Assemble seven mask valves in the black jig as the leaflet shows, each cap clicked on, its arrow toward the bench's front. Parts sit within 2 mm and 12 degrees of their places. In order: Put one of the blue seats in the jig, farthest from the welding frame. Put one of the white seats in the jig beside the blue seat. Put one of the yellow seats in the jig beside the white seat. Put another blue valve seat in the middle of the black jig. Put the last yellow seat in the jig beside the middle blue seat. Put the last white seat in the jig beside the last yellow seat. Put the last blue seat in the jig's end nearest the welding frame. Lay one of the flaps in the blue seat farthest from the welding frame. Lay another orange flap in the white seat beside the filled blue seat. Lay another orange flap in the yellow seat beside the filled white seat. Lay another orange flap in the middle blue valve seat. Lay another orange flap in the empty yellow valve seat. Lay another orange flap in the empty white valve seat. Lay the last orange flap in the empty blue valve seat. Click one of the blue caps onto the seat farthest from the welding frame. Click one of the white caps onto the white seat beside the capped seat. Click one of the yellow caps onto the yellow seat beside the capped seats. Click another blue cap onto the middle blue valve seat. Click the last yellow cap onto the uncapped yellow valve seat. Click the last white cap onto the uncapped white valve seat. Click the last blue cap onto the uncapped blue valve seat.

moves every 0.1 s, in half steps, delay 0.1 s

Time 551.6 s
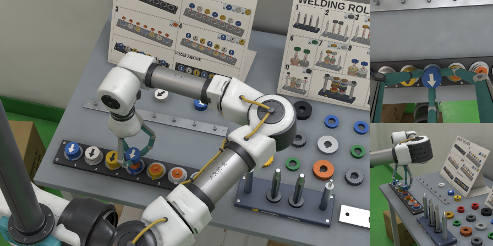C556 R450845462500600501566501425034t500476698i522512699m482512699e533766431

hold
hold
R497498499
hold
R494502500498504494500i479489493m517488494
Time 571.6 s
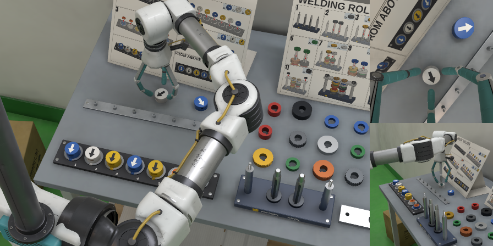C556 R467854520500600500478500403049t500469700i527515700m473515700e516773446

R496516500t500502500i498499500m502499500
R497508499t500506499i493496498m507496498
Rt500499500i503501500m498502500
hold
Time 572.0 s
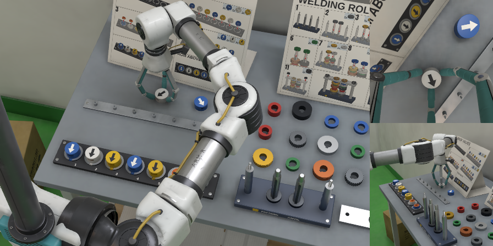C556 R467858520500600500478500403041t500472699i523513699m477513699e516775446

Rt500501500i499499500m501499500
Rt500509498i488494497m511493497
Rt500501501i499500501m500499501
Rt500500501i500500501m500500501
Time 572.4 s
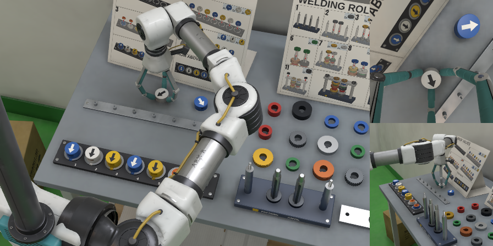C556 R467858520500600500477500403039t500474699i523513699m478513699e516775446

Rt500506499i492495498m509496498
Rt500515496i482490494m518490494
Rt500517495i479488493m521488493
Rm520488493
hold
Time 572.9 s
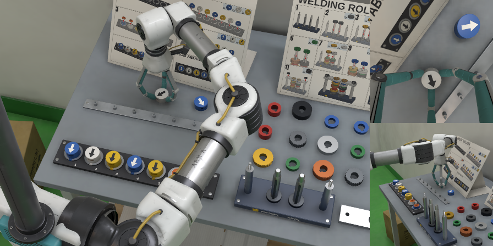C556 R467858520500600500477500403033t500477699i520512699m480512699e516775446

hold
R497486499
R497472497
R499448487500496500500
R501434471500492500500
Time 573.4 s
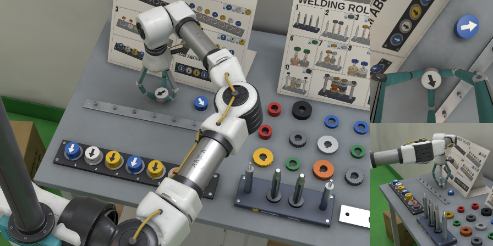C556 R467856520500600500478500403033t500477699i520512699m480512699e516774446

R510432434500482500500
R516442395500470500500
R523462364500462500500
R526480350499458498500e591482410
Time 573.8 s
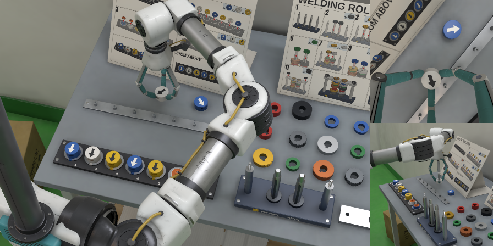C556 R468847512500600501486501401033t500477699i520512699m480511699e523769441

R526492343497456499500e584490408
R525498341497454499500e580494403
R524500340496454500500
R525500341496454500500
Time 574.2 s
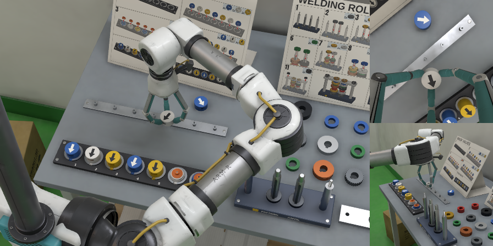C556 R473844487500600501510501401033t500477699i520512699m480511699e537766425

R524498344496456501500
R522500356498458501500
R517510386498468501500
R511518425497478499500
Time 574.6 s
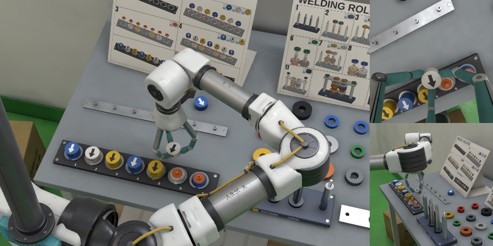C556 R477844462500600501535501406033t500477699i520512699m480511699e548767408

R504518462
hold
hold
hold
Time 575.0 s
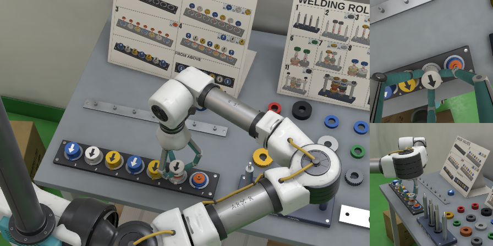C556 R479847452500600501544501410033t500477699i520512699m480511699e552769402

hold
R490506502496498491500
R484512502494496481500e476482553
R480516504491496473500
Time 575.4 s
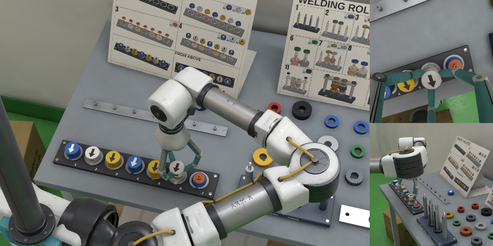C556 R479847452501600500544499410033t500477699i520512699m480511699e551769403

R483516505493498473500
R488512503494498479500
R496510500497500488500
R501506497
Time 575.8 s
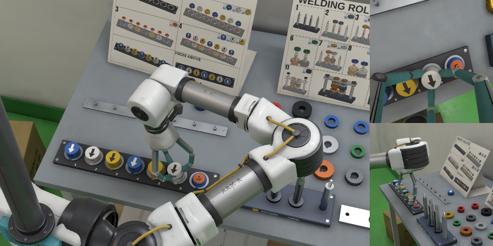C556 R477850452516599495545488411033t500477699i520512699m480511699e544766416

R505504496
R505502496501500504500
R505500496503500507500
R505500496504500516500
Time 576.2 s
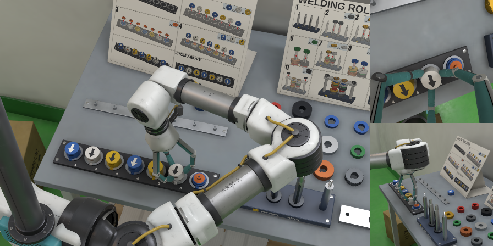C556 R479851452516599495545489411033t500477699i520512699m480511699e544766416

R505502496506500519500
R505504496506500521500
R504504499506500521500
R502502499504500516500
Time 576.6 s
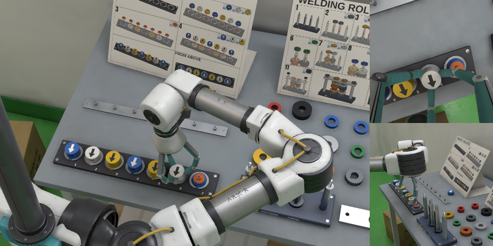C556 R479852452506600498545496411033t500477699i520512699m480511699e549769408

hold
R497500499501500504500
R496498500
hold
